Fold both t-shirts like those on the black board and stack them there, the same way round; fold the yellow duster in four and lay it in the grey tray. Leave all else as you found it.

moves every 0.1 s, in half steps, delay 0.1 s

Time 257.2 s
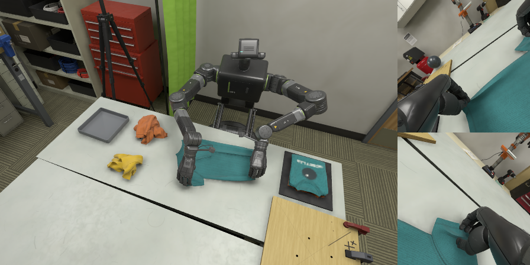C547 R499750405500600499475499403018t515530624i521563625m504564625r487563622l472564610e480706505 L576742409495598480524521595000t512453623i521451625m504449627r487453622l472451610e654675474

R501504512t500504500i500495500m500496500r500495500l500494500
R502504510t500504500i500495500m500496500r500495500l500494500
R502502510t500504500i500495500m500496500r500495500l501494500
Rt500504500i500495500m500496500r500495500l501494500
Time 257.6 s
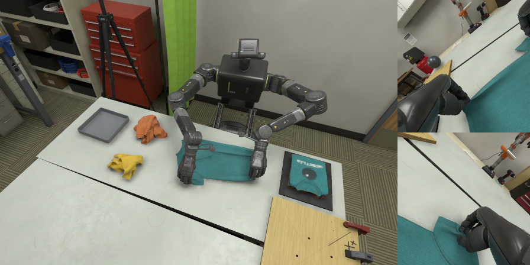C547 R500750407500600499475499403007t515536624i521557626m504559625r487557622l472557610e479706506 L576742409495598480524521595000t512453623i521451625m504449627r487453622l472451610e654675474

Rt500504500i500494500m500496500r500494500l500494500
Rt500505500i500494499m500496500r500494500
R500504504t500506500i500493498m500496500r500495500
Rt500507499i500497499m500495500
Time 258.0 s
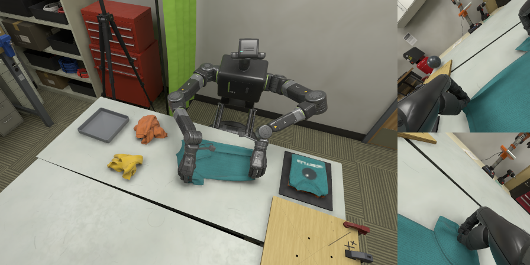C547 R500750407500600499475499403001t515538625i521553626m504555625r487550622l472549610e478706506 L576741409495598480524521595000t512453623i521451625m504449627r487453622l472451610e654675474

Rt500502499m500495500
Rm500494500
Rt500509497i500494498m500498499
Rt502522492i499488495m500496497
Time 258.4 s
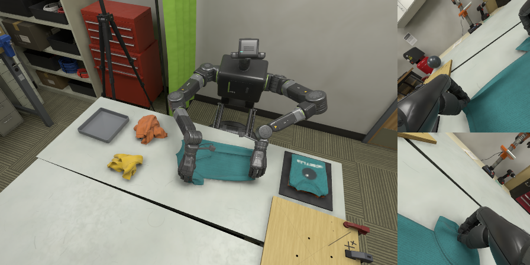C547 R500750407500600499475499403000t515538625i521553626m504551626r487547622l472549610e478706506 L576741409495598480524521595000t512453623i521451625m504449627r487453622l472451610e654675474

Rt503533485i498483492m501494495
Rt504535483i498481491m501492495
R500498506
R502484508496500502500i496482492
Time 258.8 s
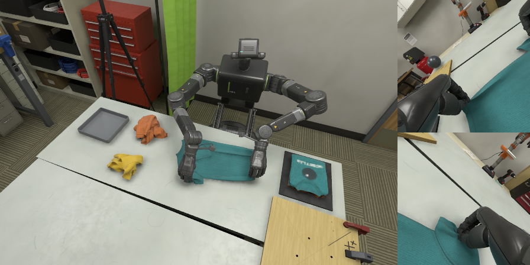C547 R500750407500600499475499403000t514541625i522552626m504552625r487547622l472549610e478706506 L576741409495598480524521595000t512453623i521451625m504449627r487453622l472451610e654675474

R501472512494500502500
R501464514492500502500
R501462514494500502500
R503464512494500502500
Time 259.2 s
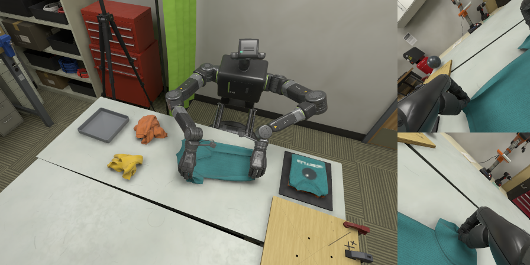C547 R500745409499600496475495403000t514541625i520552626m504552625r487547622l472549610e475704508 L576741409495598480524521595000t512453623i521451625m504449627r487453622l472451610e654675474

R503466516494500502500
R505468524492500502500
R505468530490500502500
R506468532490500502500
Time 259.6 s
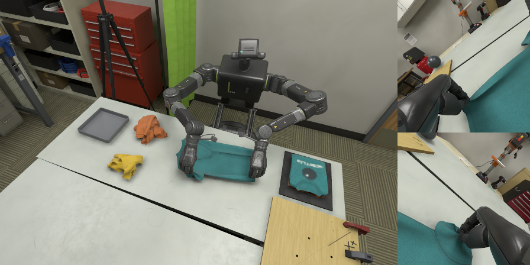C547 R501739412498600491475490404000t514541625i520552626m504552625r487547622l472549610e472702511 L576741409495598480524521595000t512453623i521451625m504449627r487453622l472451610e654675474

R506470532490500502500
R506470532492500504500
R506472532492500504500
R506470532490500502500
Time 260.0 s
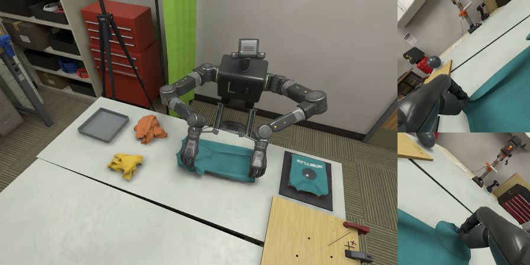C547 R502733418496599484476483404000t514541625i520552626m504552625r487547622l472549610e467701515 L576741409495598480524521595000t512453623i521451625m504449627r487453622l472451610e654675474

R505476526492500502500
R503484516
hold
hold
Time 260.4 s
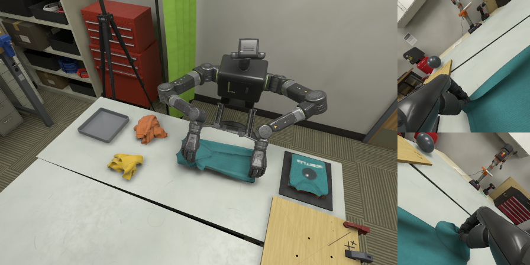C547 R503730422494598479476479405000t514541625i520552626m504552625r487547622l472549610e463700518 L576741409495598480524521595000t512453623i521451625m504449627r487453622l472451610e654675474

hold
R500498502
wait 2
R503496518496500500500 L504496510492500502500
R508496534492500502500 L505494516484500503500
R510494545490500502500 L507494522480500505500
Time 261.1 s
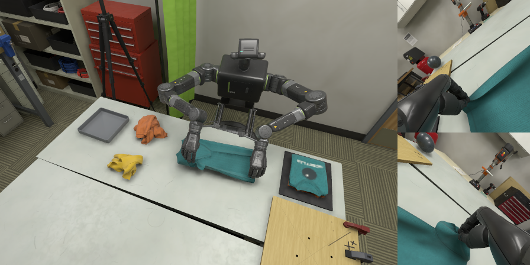C547 R503730423495598479476478405000t514541625i520552626m504552625r487547622l472549610e463700519 L576741410495597478524522594000t512453623i521451625m504449627r487453622l472451610e655675474

R512494545490500502500 L505492522480500505500
R512494545490500502500 L505494522480500505500
R512496545490500504500 L503496520480500505500e510512500
R510502545492500504500 L505500520480500505500
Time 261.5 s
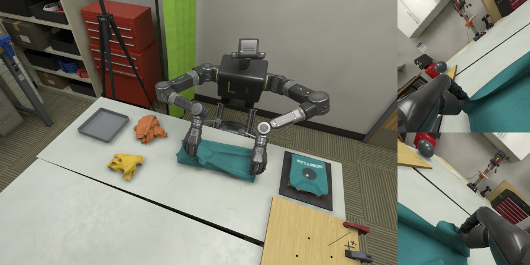C547 R505729431493596472476471407000t514541625i520552626m504552625r487547622l472549610e458701524 L577740413491593465523536590000t512453623i521451625m504449627r487453622l472451610e659678475

R510510545492500502500 L505502520480500505500
R510516543492500502500 L505504520482500505500
R512516545492500502500 L505504520482500505500
R510516543492500502500 L505504520480500503500
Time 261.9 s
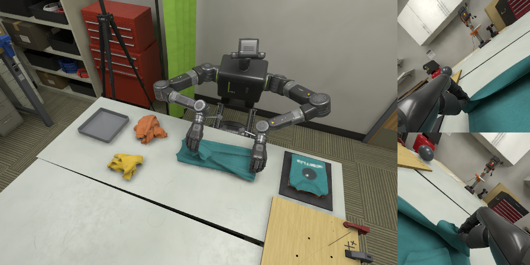C547 R507731439492594466477465409000t514541625i520552626m504552625r487547622l472549610e455703528 L578740416488587453522548585000t512453623i521451625m504449627r487453622l472451610e662681475

R510516543494500502500 L505506522480500505500
R508520536494500502500 L503506518482500505500e500520496
R508524532496500502500 L505508516484500503500
R507526528496500502500 L503510514484500503500
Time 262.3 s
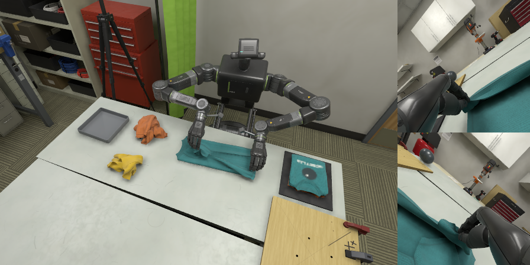C547 R509734447490592462477460411000t514541625i520552626m504552625r487547622l472549610e453706532 L578741420485580442520560578000t512453623i521451625m504449627r487453622l472451610e663686474

R507526526 L503512514486500503500
R507526526498500500500 L503510512486500503500
R507526528496500502500 L503508514486500503500
R507526528 L503510514484500503500
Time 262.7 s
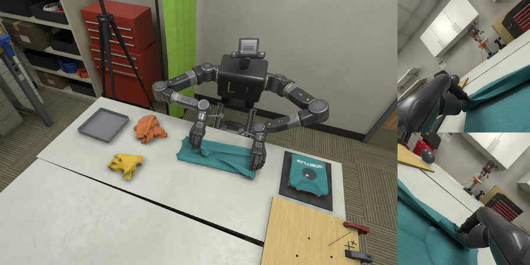C547 R510740452490591460477458412000t514541625i520552626m504552625r487547622l472549610e452709534 L579743422483574434518568571000t512453623i521451625m504449627r487453622l472451610e663690474

R507524526496500502500 L503510514486500503500
R505516516498500500500 L504508510490500504500
R502506508 L502502506496500502500
hold
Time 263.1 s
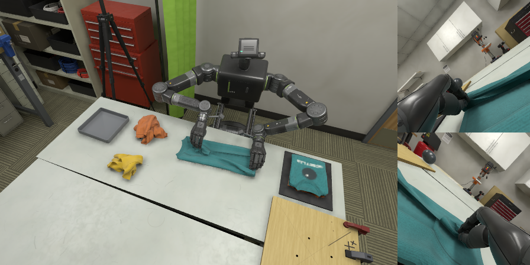C547 R511744456489590457478456413000t514541625i520552626m504552625r487547622l472549610e451712536 L580745424482567428517574565000t512453623i521451625m504449627r487453622l472451610e663695473

R500498502
hold
L500496500
R500496500
R496488490
R495478478502500500500
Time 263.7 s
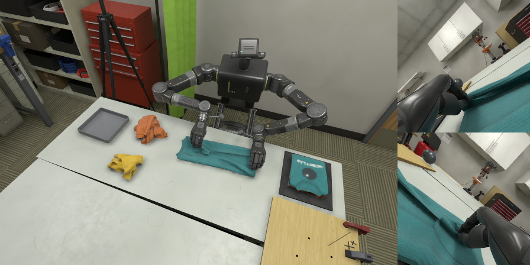C547 R511745456489590457478456413000t514541625i520552626m504552625r487547622l472549610e451712536 L580745424482567428516574565000t512453623i521451625m504449627r487453622l472451610e663695473

R493472470
R494472468502500498500
R493472470
R493472470502500500500
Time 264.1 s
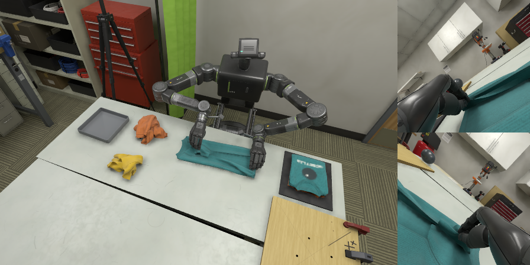C547 R510741451489590459478457412000t514541625i520552626m504552625r487547622l472549610e452710534 L580745424482567428516574565000t512453623i521451625m504449627r487453622l472451610e663695473

R493472472502500500500
R493476474
R496492490
R502510506496500500500
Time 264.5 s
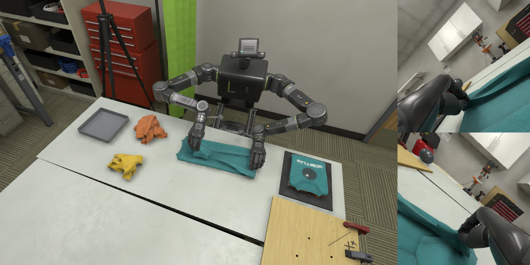C547 R508736445490591460477459412000t514541625i520552626m504552625r487547622l472549610e453707532 L580745424482567428516574565000t512453623i521451625m504449627r487453622l472451610e663695473

R505522520494500502500
R507524522494500502500
R505524522496500502500
R505522520496500502500e496510508
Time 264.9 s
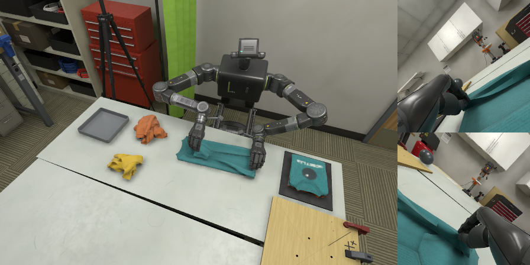C547 R509739447489590458478456413000t514541625i520552626m504552625r487547622l472549610e453709533 L580745424482567428516574565000t512453623i521451625m504449627r487453622l472451610e663695473

R507522520494500502500e496478502
R507522522e496450498
R501512516e498454498 Le502508500
Re498478500
